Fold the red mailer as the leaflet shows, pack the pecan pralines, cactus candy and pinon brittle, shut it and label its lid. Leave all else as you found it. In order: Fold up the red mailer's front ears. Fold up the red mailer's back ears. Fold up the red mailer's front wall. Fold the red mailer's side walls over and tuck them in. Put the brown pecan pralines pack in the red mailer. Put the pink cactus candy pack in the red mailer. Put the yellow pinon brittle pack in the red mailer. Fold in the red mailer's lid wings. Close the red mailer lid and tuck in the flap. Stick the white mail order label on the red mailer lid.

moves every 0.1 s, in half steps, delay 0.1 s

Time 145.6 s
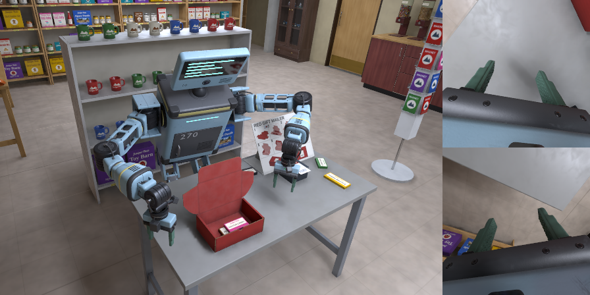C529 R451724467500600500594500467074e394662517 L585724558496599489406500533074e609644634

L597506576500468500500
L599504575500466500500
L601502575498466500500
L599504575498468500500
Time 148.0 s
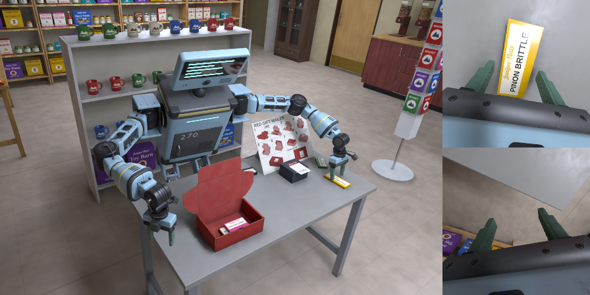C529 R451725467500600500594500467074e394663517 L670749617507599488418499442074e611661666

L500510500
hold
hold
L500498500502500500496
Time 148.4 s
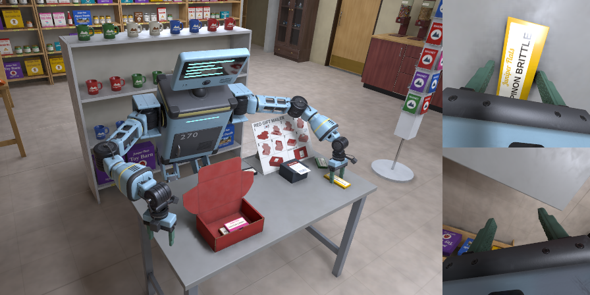C529 R451724467500600500594500467074e394663517 L670751617507599487418499442074e611662665

hold
L500500498500500500496
hold
L500500500500500500496
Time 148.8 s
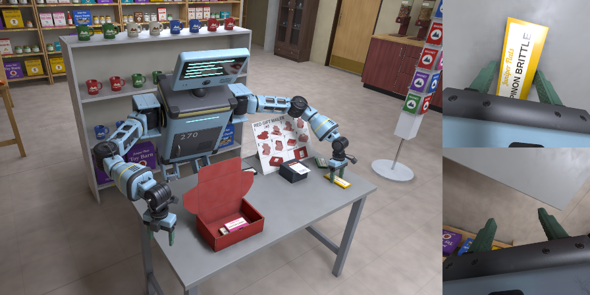C529 R451724467500600500594500467074e394663517 L670751616507599488418499442067e611662665

hold
L500500500500500500496
hold
L500500502500500500496
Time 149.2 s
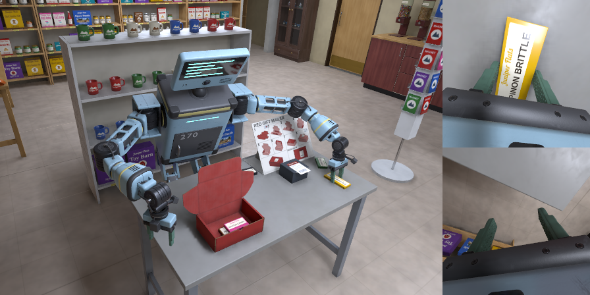C529 R451724467500600500594500467074e394663517 L670751616507599488418499442059e611662665

hold
L500500500
hold
L500500500500500500496
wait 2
L493448495
L486398486500502500500
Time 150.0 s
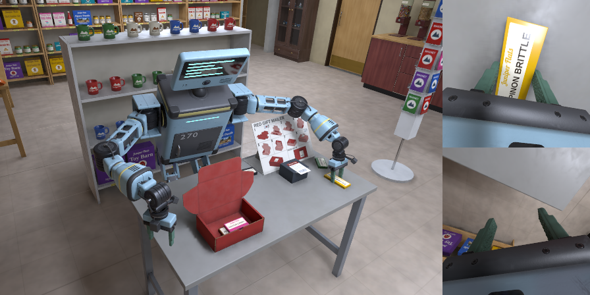C529 R451725467500600500594500467074e394663517 L670750617507599489418499442057e611660667

L467390468500512500500
L450410444500522500500
L437438422500532500500e505482493
L427464409500538502500e506486471
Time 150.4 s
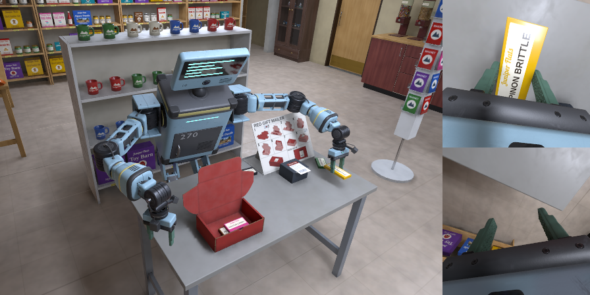C529 R451724468500600500594500467074e394663517 L664730609507599487414499450057e610657673

L419476406500542502500e507488465
L413482411500542500500e509488460
L408486418498540500500e505490465
L399492425498542500500e505492465
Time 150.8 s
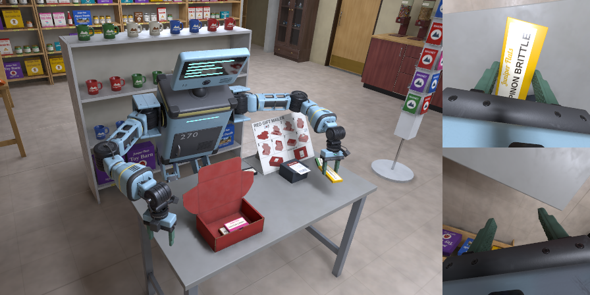C529 R451724467500600500594500467074e394663517 L646724590502599487402499478057e611654665

L394496432500542500500e505494459
L394498434500542500500e504492455
L392500436500542500500e503492445
L392500436500540500500e500492441
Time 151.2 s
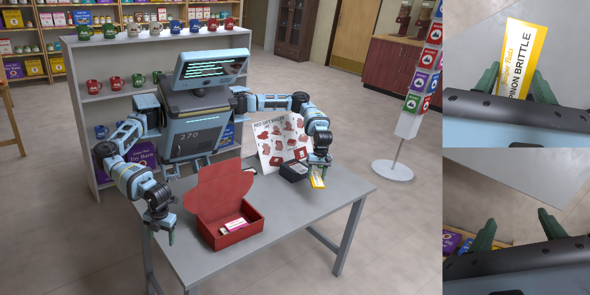C529 R451724467500600500594500467074e394663517 L623722574498599486401499510057e612652657

L392500436500540502500e499492430
L392500436500542502500e494492426
L393500438500542500500e489494421
L394496436498540500500e482488414
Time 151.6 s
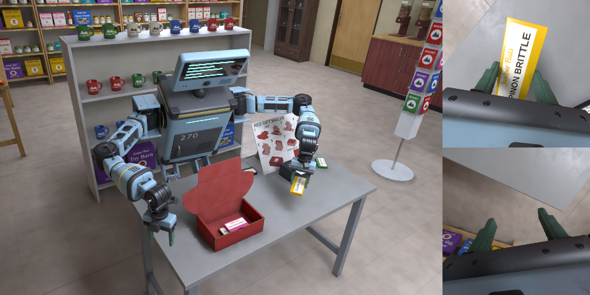C529 R451725468499600501594501467074e394663517 L599723560493599488409499541057e612650642

L395502438500540500500
L394500436500542500500
L392500436500542500500
L394498436498538500500e457496409
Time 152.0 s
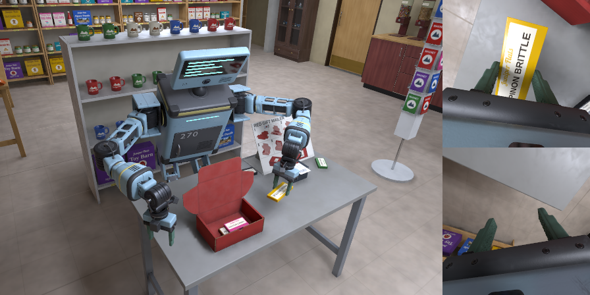C529 R451725467500600500594501467074e394662517 L572723544490599492429499571057e604650617

L394500436498532500500e449498408
L398500433500526500500e442504411
L400498429500514500500e431506410
L401502427e424508415
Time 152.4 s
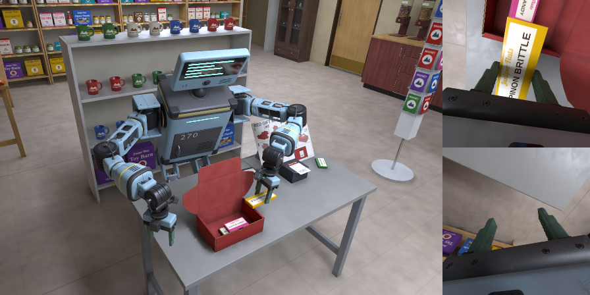C529 R451724467500600500594500467074e394663517 L551723532488599494446499584057e594650601

L401506427e417512420
L408514430498500500500e416518431
L431552449e431538449
L460586469e449556467
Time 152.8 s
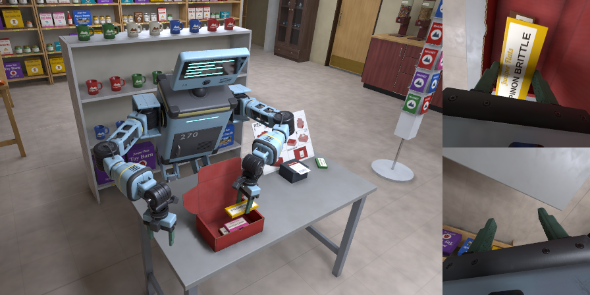C529 R451725467500600500594500467074e394663517 L529725516488599494448498585057e576653584

L486580486e474546487
L499558496e490532497
L504528499e498516500
Le500504500
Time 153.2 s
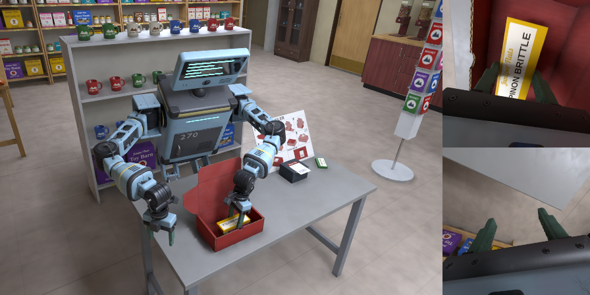C529 R451724467500600500594500467074e394663517 L523741512487599494447499585057e568663579

hold
hold
hold
hold
L500500502500500500517
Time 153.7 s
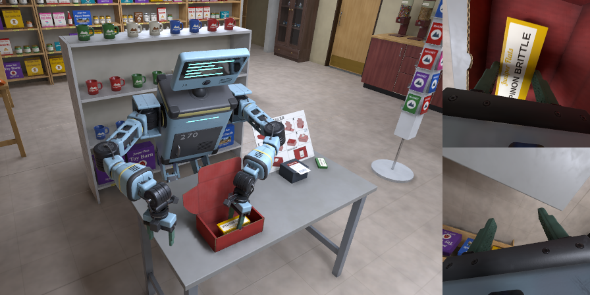C529 R451724467500600500594500467074e394663517 L524741512488599493447499585057e568663579

hold
L500500500
hold
R500494514507506493500 L502472502
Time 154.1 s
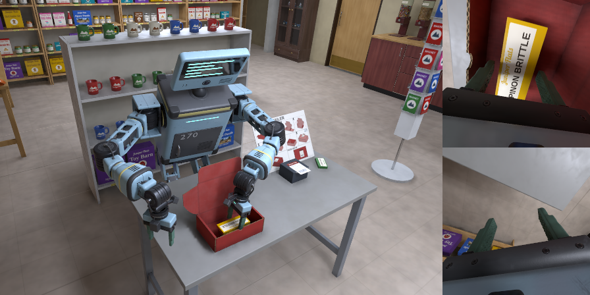C529 R451724467500600500594500467074e394663517 L524741512488599493447499585074e568663579

R499482538520514483500 L505420505
R498472557527520478500 L525396519495500505500e550438530
R500470563531522476500 L556414543488500514500e591452564
R502470562533522475500 L581436562485500520500e614474596
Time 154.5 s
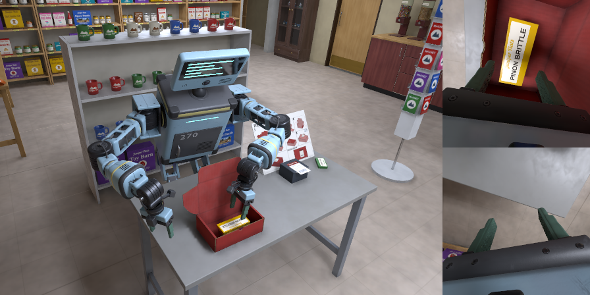C529 R451719478516597517588493453074e386663520 L530723517483598489447501585074e580652587

R502468560533522475500 L592448566485500522500e610490612
R500468559531522476500 L592454566485502524500e597502622
R500470559531522476500 L590454569485502524500e582508626
R500468559533522475500 L590452571485500522500e568512632
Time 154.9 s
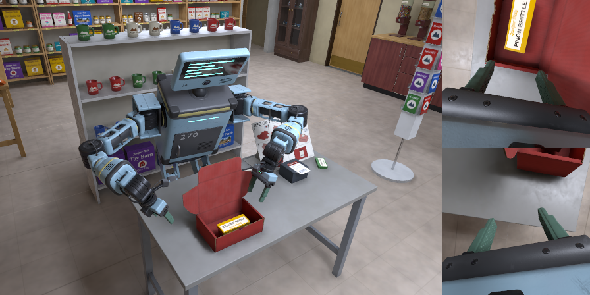C529 R452712491538586534577490437074e375665525 L550712531466591478448501585074e602652613

R500468557533522475500 L587452573485500522500e552512628
R499466555533522475500 L555446579485502522500e537508624
R499464555533522475500 L502438587483502522500e524500618
R498466557531522476500 L458438592483500522500
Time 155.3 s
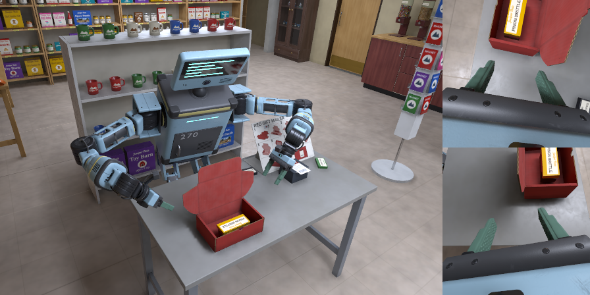C529 R452705504560567544563494423074e364665533 L561700549451581467448503585074e612653641

R497466555531522476500 L436438593485500524500
R499474540524516481500 L445452572490502517500
R500488516513508490500 L474478532495502509500
hold
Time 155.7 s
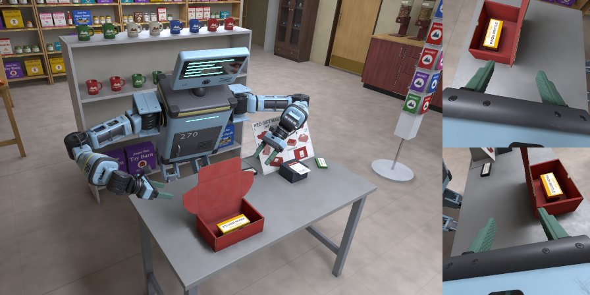C529 R452699513573551546553500415074e357665539 L551690564442571460447504585074e612654656

hold
R500500500
hold
hold
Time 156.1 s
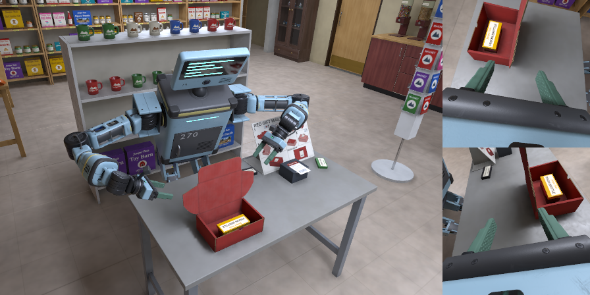C529 R452699512574550546553500415074e356665540 L551690563441571461448504585074e612654657

R500500500
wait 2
R519516522501500496479 L467514478496500497476
R540532541505500491500 L433526455493500495500e501496429
R547538546507500491500 L422534446493500495500
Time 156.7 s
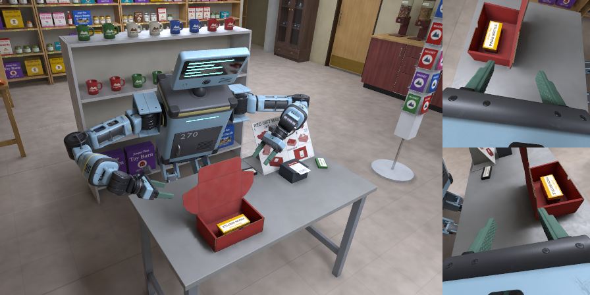C529 R455702516575548546553500415061e357667540 L546692560442571459448506585065e612654649

R542534543505500491500 L424538446494500497500
R526520527503500494500 L429546449
R509506509 L437548452500498500460e483512416
L463530467504498503460e484504442
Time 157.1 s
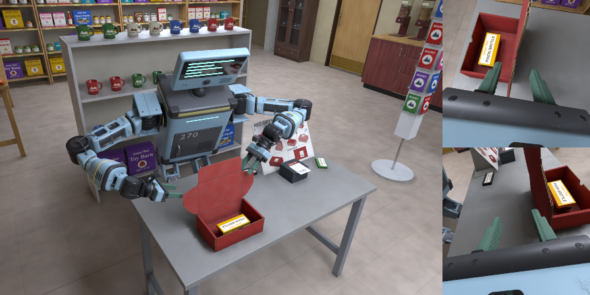C529 R462707523577542548553500415053e358670539 L532700550443571457448510585050e610655634

L493508481509500505464
L509500489511500507500
R503500496 L509498491509500507500
R519504475e522502481 L505500495507500505500
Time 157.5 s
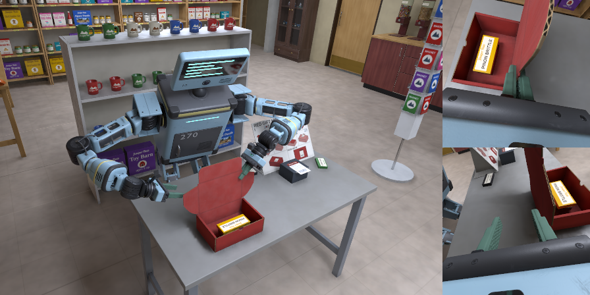C529 R462707523577542548553500415053e358670539 L528703544441571461447503585003e608656626

R533504457 L502500498
R526502468
hold
hold
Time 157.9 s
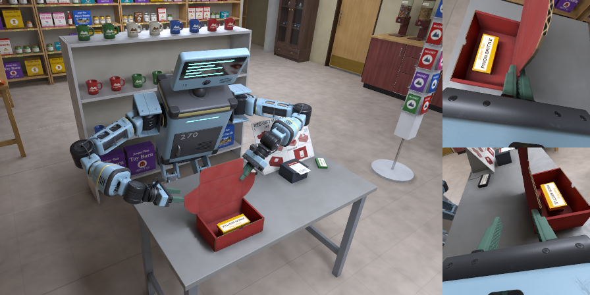C529 R467708516577542548553500415053e364671534 L528703543440571463447500585003e608656625

hold
hold
hold
R502502498
hold
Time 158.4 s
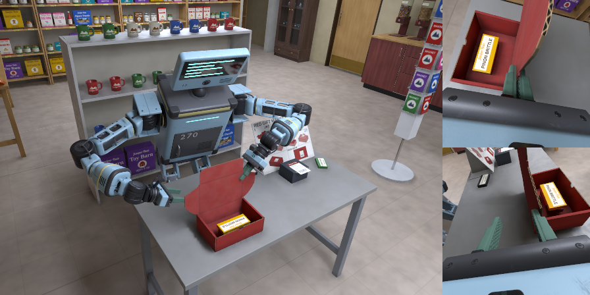C529 R467708516577542548553500415053e364671534 L528703543440571463447500585002e608656625

hold
hold
R512500484
R524500470
R536500469
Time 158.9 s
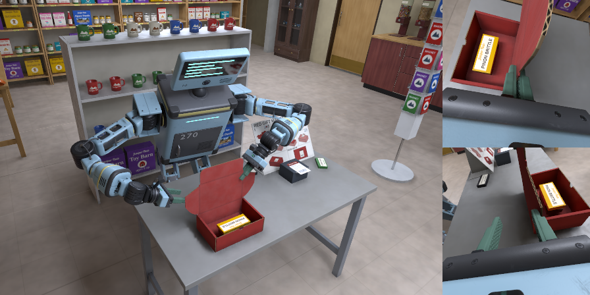C529 R469708514577542548553500415053e367673532 L528703544440571462447500585003e608656625

R545500474
R552498483
R554498493
R553498503500500500500e538502481
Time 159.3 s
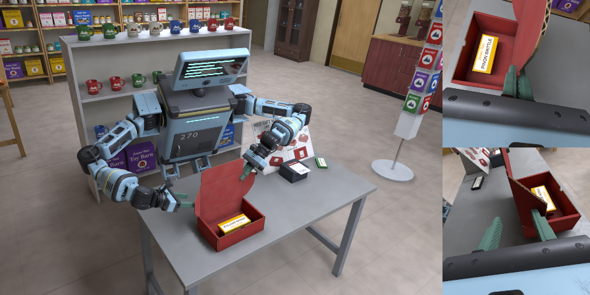C529 R478708509577542548553500415053e376675527 L528703543441571462446500584003e608656626

R550500513500500500494e532498484
R545500522
R538500527500500500485
R528500528
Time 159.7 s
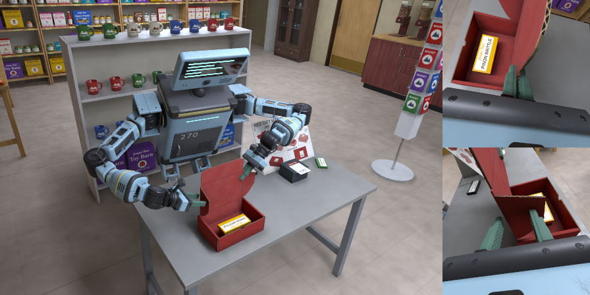C529 R488708511577542548553500415047e381675524 L529703544441571462446500584003e608656626

R522500527500500500486
R511502525
R507502521500500498490
R504502518500500500477
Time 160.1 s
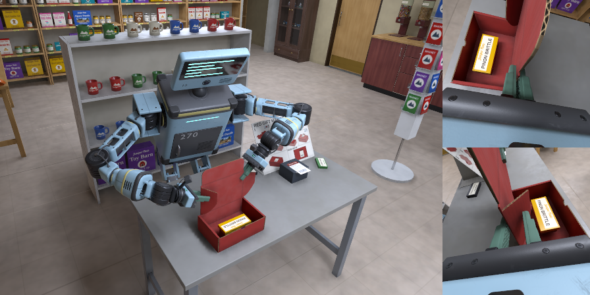C529 R492708516577543548553500415023e382676524 L529703544441571462446500584003e608656626

R504502512
R503500506
L494500501500504502527
hold
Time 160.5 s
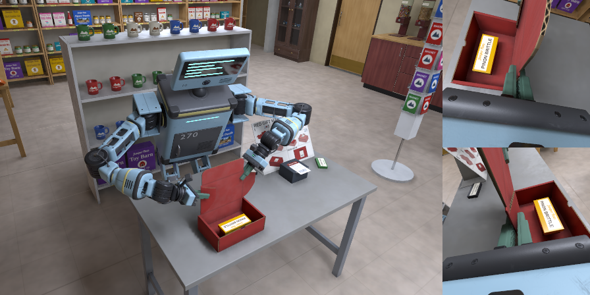C529 R493708519577543548553500415007e381676524 L529703544441571462446500584003e608656626

L494500499
L500500498500502500500
hold
hold
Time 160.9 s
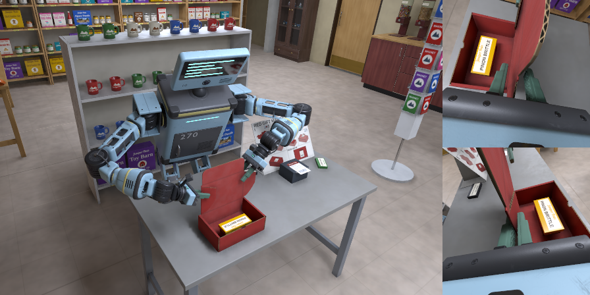C529 R493708519577543548553500415007e382676524 L528703544440571463447500585030e608656625

L506500503498500502523
L533494522495500509500
L564488540490500515500
L582492552487500520500
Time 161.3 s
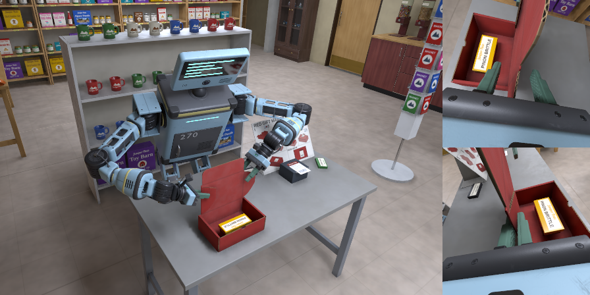C529 R493708519577542548553500415007e382676524 L533702547437567461447500585053e609658630

L584498555485500522500
L580506556487500520500e503512609
L569512559490500515500
L527516565492500513500
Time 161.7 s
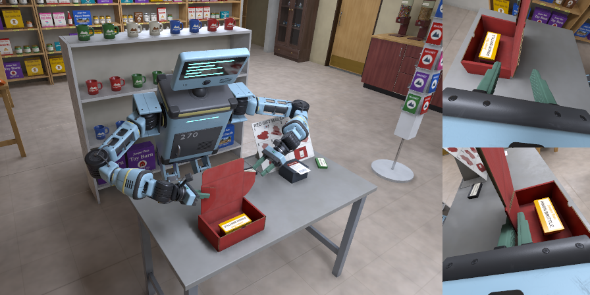C529 R493708519577542548553500415007e381676524 L551703559428552455447500585053e612663655

L485518567491500511500
L454518551493502509500
L437518529495502507500
L432514491
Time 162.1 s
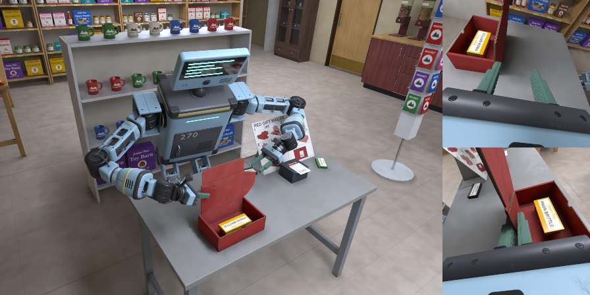C529 R493708519577543548553500415007e381676524 L547706571423544453447500585053e610663669

L440510462500500502500
L469506450
L501502449e503508447
L516500455e503502461
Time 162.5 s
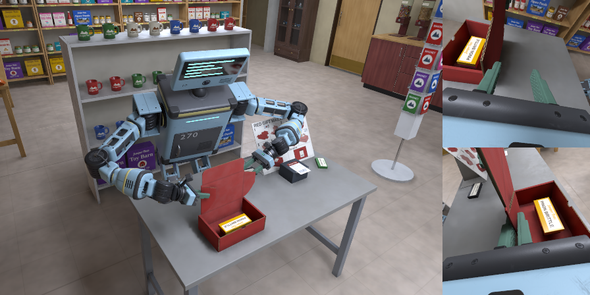C529 R493708519577543548553500415007e382676524 L537708562423542452447500585053e611668657

L519500461e500506468
L514500456e499508464
L505500447e498510452
L494500444e497508448
